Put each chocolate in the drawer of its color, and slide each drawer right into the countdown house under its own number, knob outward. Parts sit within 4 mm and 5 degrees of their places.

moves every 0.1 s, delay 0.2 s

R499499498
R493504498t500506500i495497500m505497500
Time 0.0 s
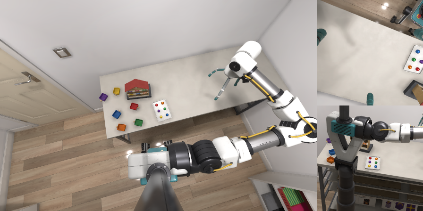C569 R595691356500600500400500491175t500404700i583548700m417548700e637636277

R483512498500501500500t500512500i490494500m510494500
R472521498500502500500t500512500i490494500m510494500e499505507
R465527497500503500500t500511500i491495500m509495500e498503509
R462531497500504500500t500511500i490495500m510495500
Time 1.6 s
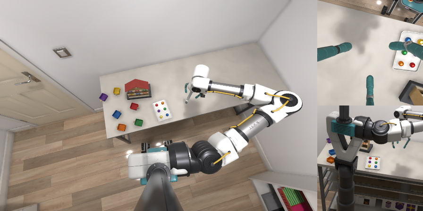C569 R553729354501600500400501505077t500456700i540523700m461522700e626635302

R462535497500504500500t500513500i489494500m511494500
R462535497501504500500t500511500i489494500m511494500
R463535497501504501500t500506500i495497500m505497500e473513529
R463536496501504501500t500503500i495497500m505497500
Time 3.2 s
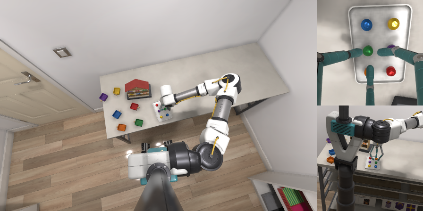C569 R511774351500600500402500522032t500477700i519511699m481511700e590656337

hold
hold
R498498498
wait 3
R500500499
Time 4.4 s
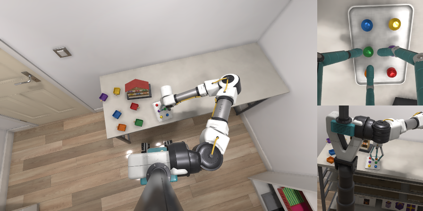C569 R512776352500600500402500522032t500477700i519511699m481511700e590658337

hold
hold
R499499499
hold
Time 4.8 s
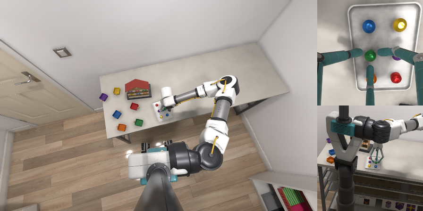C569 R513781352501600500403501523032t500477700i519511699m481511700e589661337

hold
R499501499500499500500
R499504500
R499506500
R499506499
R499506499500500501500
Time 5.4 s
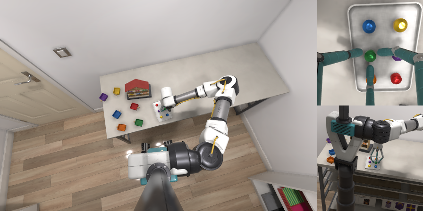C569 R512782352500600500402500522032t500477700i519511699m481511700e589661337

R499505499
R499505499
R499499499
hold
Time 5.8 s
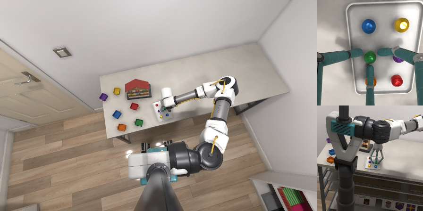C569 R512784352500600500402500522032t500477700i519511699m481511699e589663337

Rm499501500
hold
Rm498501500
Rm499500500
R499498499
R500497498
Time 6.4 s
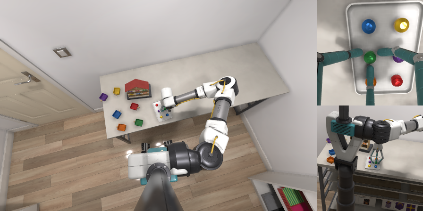C569 R512783352500600500402500522033t500477700i519511699m480512699e589663337

R500496497501500499500t500503500i498499500m503499500
R500496498t500505500i496498500m504498500
Rt500505500m504498500
Rt500505500i496498500m504498500
Rt500505500i496498500m504498500
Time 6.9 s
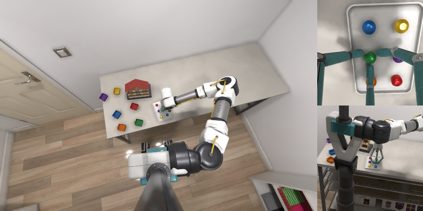C569 R512783352500600501402500522026t500481700i517510699m483510699e589662337

Rt500505500i496498500m504498500
Rt500501500i499499500m501499500
Rt500505498i494496498m506496498
Rt500507497i491494496m509494496
hold
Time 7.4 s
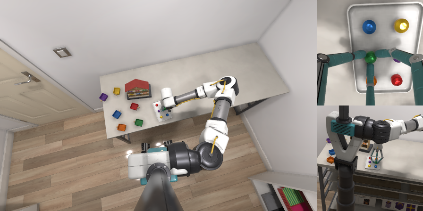C569 R513782352500600501402500522020t500485700i514509700m485509700e589662337

Rt500507498i491494497m509494497
Rm509495497
hold
hold
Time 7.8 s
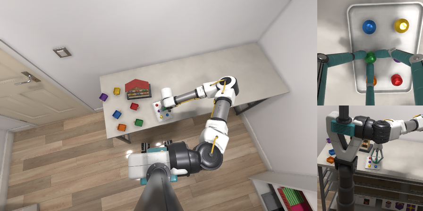C569 R513783352500600500402500522018t500486699i513508699m486508699e589662337

R499490499
R499481499
R499469499
R499464498
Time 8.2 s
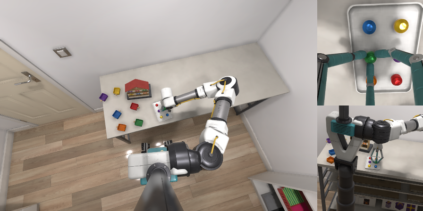C569 R513781352500600500402500522018t500486699i514508699m486508699e589662337

R499466499
R499474499
R499484499499500500500
hold
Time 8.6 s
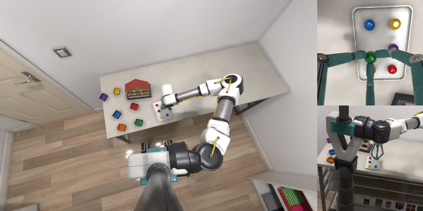C569 R513770352500600501402500522018t500486699i514508699m486508699e592656336

hold
hold
hold
B499505502
B498513505
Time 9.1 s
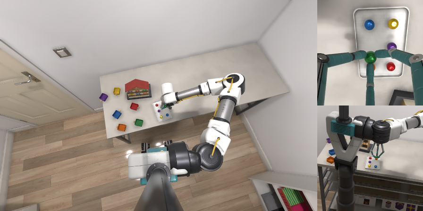C569 R513767352500600500402500522018t500486699i514508699m486508699e593654336

B496524509
B494534512
B492544515
B491552518
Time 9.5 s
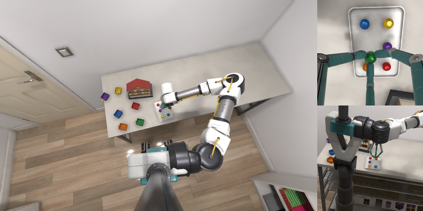C569 R510768351499600500402499522018t500486699i514508699m486508699e588654336

B490558521
B489562524
B488566525
B487569526
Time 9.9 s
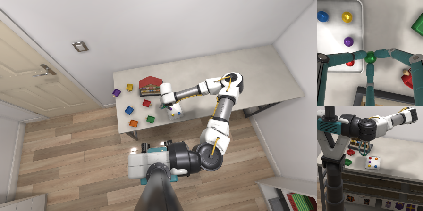C569 R509767351500600500402500522018t500486699i514508699m486508699e587654337

B487571526
B487571527
B487570526
B487567525
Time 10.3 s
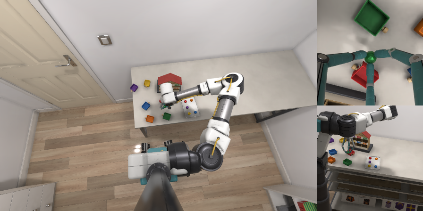C569 R511767351500600500402500522018t500486699i514508699m486508699e590654336

B489562523
B490556521
B491549518
B492541515
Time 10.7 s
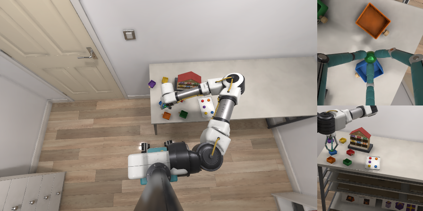C569 R513767352500600500402500522018t500486699i514508699m486508699e594654336

Ri490495497 B495532512
B497523509
B498512505
hold
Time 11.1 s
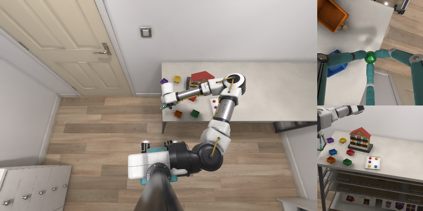C569 R515767352500600500402500522018t500486699i513508699m486508699e596654336

hold
hold
hold
hold
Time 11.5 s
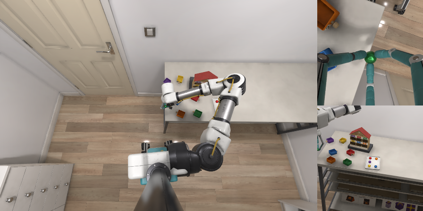C569 R515767352500600500402500522018t500486699i513509699m486508699e596654336

Rm510496497
hold
hold
hold
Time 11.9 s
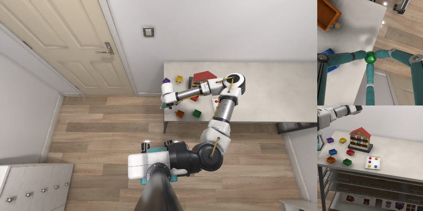C569 R513768352500600500402500522018t500486699i513509699m486508699e592654336

hold
R509497497
R521495495
R541491492500501500500
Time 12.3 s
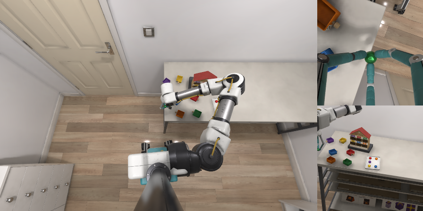C569 R513768352500600500402500522018t500486699i513509699m486509699e592654336

R558489489
R570487487500502500500e564498449
R575487486500502500500e566502438
R577487485
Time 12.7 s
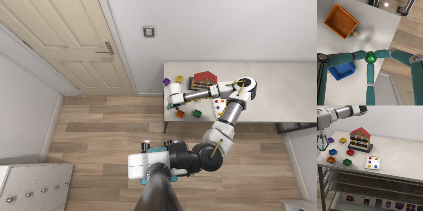C569 R528765349500600500403500523018t500486699i513509699m486509699e604652329

R577488485500503499500e557506425
R576492486500505499500e549506424
R574498486500508499500
R567506488500512499500
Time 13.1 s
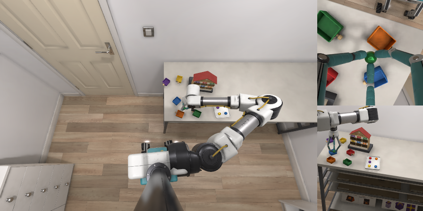C569 R554761345499600500403499526018t500486699i513509699m486509699e625653306

R556512490500514499500
R539516492500514499500
R523516495500512499500
R509511498500508499500
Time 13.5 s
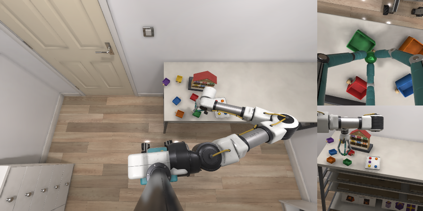C569 R576764341499600500408499539018t500486699i513509699m486509699e636655284

hold
R499500499
hold
hold
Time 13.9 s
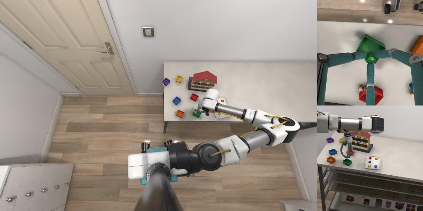C569 R580767341500600500412500547018t500486699i513509699m486509699e637656281

R499510499
R499521500501499500500t500506499i490494496m509494497
R499527499
R499523499
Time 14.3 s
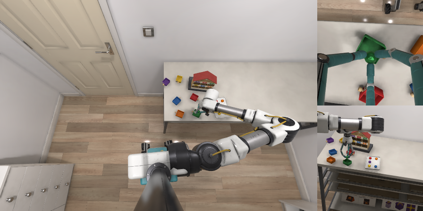C569 R580769341500600500412500547018t500486699i513509699m486509699e637656281

R499515499
R499509499t500505498i493495497m507497498
Rt500502499i498498499m503499499
Rt500499500i501500500m499500500
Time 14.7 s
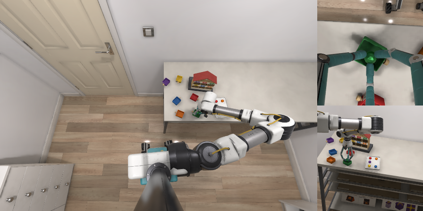C569 R580777341500600500411500546018t500486700i513508699m486508699e636658284

Rt500499500i501501500m499501500
Rt500498500i501501500m498501500
R499499499t500498500i502501500m498501500
Rt500496500i503502500m497502500
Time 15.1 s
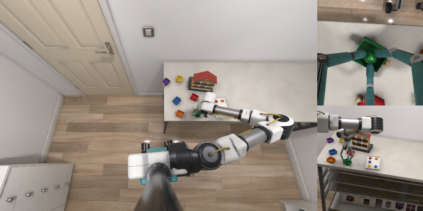C569 R580778341500600501411500546022t500484700i515509699m484509700e636659285

Rt500496500i502501500m498501500
Rm499500500
hold
Rm501500500
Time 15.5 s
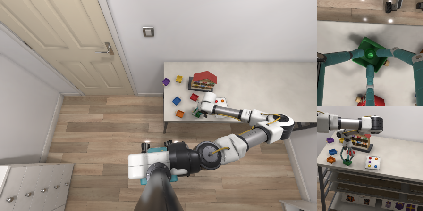C569 R580778341500600501411500546029t500479700i517511699m482511699e636659285

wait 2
R499495499
R500491499t500498500i502501500m498501500
R503482500500498500500
R510476502500495500500i502501500m498501500
R527470508500492500500
R545470513500491500500
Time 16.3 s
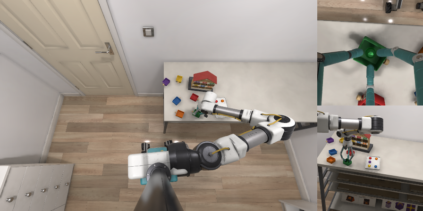C569 R581776341500600501411500546031t500478700i519511699m481511699e636658283

R561475517499492500500
R569483519499492500500
R572492520500492500500
R571500521500492499500
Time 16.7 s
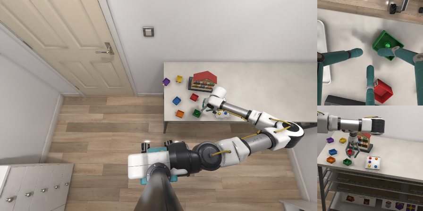C569 R594766345500600501407499537033t500477700i519512699m481512699e639656274

R562512518500491499500
R551521515500490499500
R533525510500491499500
R519522505501492499500
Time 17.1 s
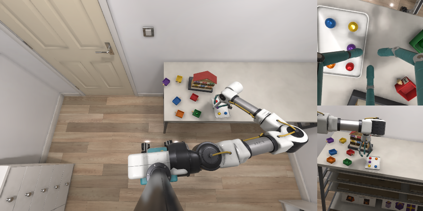C569 R618766352499600500404499528033t500477700i519512699m481512699e640655271

R507514501501495499500
hold
hold
hold
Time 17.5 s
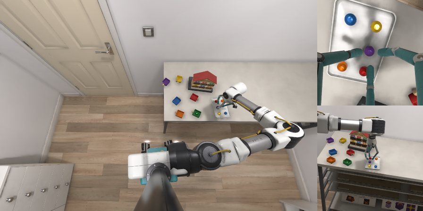C569 R627774355499600500402500518033t500477700i519512699m481512699e639656275

hold
hold
R498498498
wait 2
R498498499
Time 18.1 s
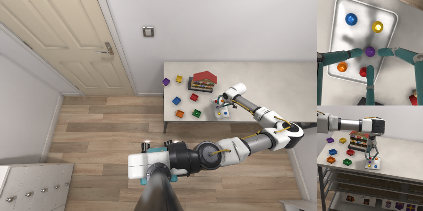C569 R627774355500600500402500518033t500477700i519512699m481512699e639656275

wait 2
R499506499
R499514500
R500520499
R499519500
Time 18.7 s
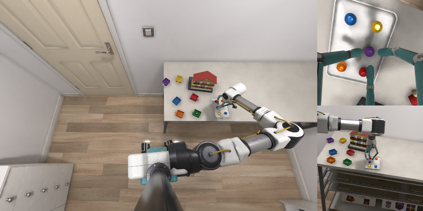C569 R627775355500600500402500518033t500477700i519512699m481512699e639656275

R499514499
R499508499
R499503499
hold
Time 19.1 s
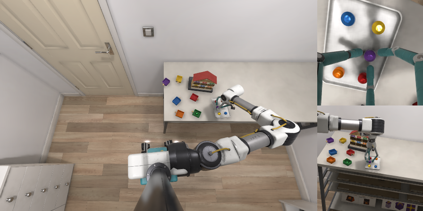C569 R627782355500600500402500518033t500477700i519512699m481512699e638658278

hold
Rt500504500i498498500m502498500
Rt500506500i496497500m504497500
Rt500506500
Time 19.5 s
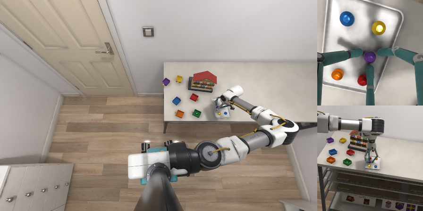C569 R627783355500600500402500518033t500477700i519512699m481512699e637658279

Rt500506500i496498500m504498500
Rt500506500i496498500m504498500
Rt500506500i496498500m504498500
Rt500503499i497498499m503498499
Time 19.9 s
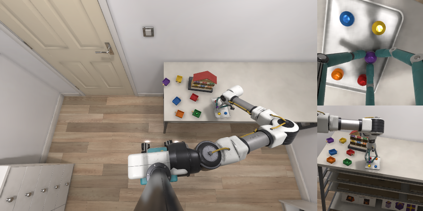C569 R627783355500600500402500518021t500485700i515509700m485509700e637658279

Rt500507497i491494497m509494497
Ri491494496m510494496
Rm509494496
hold
Rm508495497
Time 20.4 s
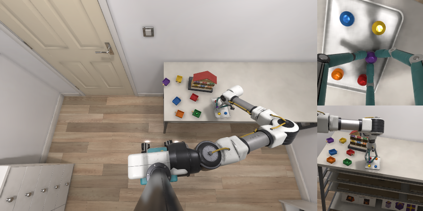C569 R627783355500600500402500518018t500487700i514509700m486508700e637658279

hold
hold
R492488501
R483477505
R465467513500499500500
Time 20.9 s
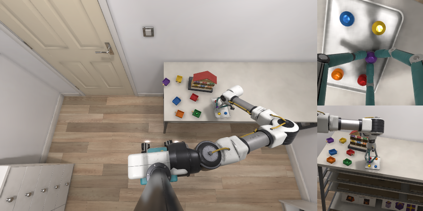C569 R627783355500600500402500518018t500486700i514508699m486508699e637658279

R448465519e495494519
R434467524e490493532
R428470528
R426474529
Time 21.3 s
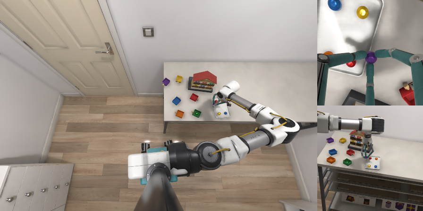C569 R615773360500600500401500517018t500486700i514508699m486508699e637657280

R426477529
R426481532
R426486535e467497555
R428492539e460499558
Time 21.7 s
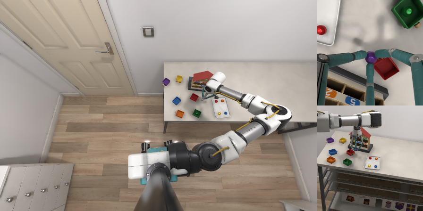C569 R590764371500600500401500517018t500486700i514508699m486508699e632655294

R429496542e455500557
R430500543e451503554
R430502544e445507553
R431502545e441508549
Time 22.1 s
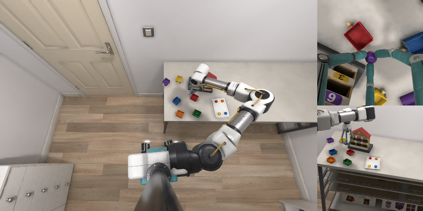C569 R566762384500600499401500517018t500486700i514508699m486508699e619654314

R431501546e437509545
R431502545e432511541
R432504544e428513536
R436505542m509496497
